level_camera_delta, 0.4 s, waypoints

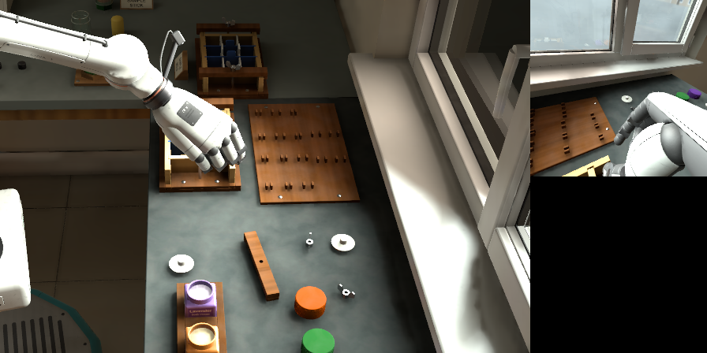R -26 1032 1267, 28 89 36, 79 1 -62, 19, tips 21 38 177, 22 95 178, 9 62 105, -14 57 94, -30 55 85. Base. Camera 1131, 4 65 76, 100 -5 0

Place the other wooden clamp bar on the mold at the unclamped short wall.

R537499393499447500499t500500500i499500500m500500500r500500500l500500499 B500500500
